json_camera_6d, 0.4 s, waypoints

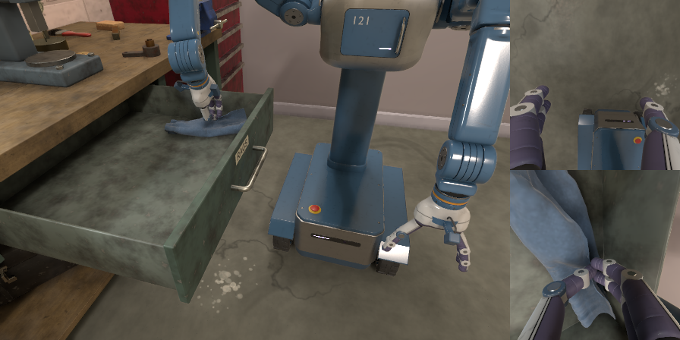R -122 -169 927, 16 42 89, 23 -90 38, 0, tips 0 -6 147, 12 2 148, -12 5 148. L 366 181 661, 1 83 55, -95 -16 25, 126, tips 0 75 145, 12 -74 147, -12 -74 147. Camera 1085, -3 -81 -59
{"right": {"position": [-0.122, -0.169, 0.927], "rotation": [-0.961, -0.141, 0.239, 0.226, -0.898, 0.377], "gripper": 0.000, "thumb": [0.000, -0.006, 0.147], "index": [0.012, 0.002, 0.148], "middle": [-0.012, 0.005, 0.148]}, "left": {"position": [0.366, 0.181, 0.661], "rotation": [-0.297, 0.530, -0.795, -0.955, -0.159, 0.250], "gripper": 0.126, "thumb": [0.000, 0.075, 0.145], "index": [0.012, -0.074, 0.147], "middle": [-0.012, -0.074, 0.147]}}

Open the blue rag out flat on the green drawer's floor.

{"right": {"position": [-0.118, -0.169, 0.944], "rotation": [-0.960, -0.149, 0.239, 0.222, -0.922, 0.317], "gripper": 0.000, "thumb": [0.000, 0.006, 0.140], "index": [0.012, -0.007, 0.143], "middle": [-0.012, -0.006, 0.143]}, "left": {"position": [0.367, 0.181, 0.661], "rotation": [-0.296, 0.530, -0.795, -0.955, -0.158, 0.251], "gripper": 0.126, "thumb": [0.000, 0.075, 0.145], "index": [0.012, -0.074, 0.147], "middle": [-0.012, -0.074, 0.147]}}
